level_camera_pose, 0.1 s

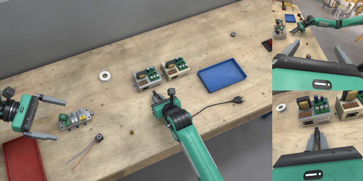R 96 948 459, -32 59 74, 92 0 39, 16. L -246 724 271, 95 30 -9, -7 -8 -99, 110. Camera 978, 0 89 46, 100 -1 0
R524737365468559574592500539016 L439681318595530491493492401110

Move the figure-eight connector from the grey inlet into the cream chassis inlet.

R536737368468560574592500539000
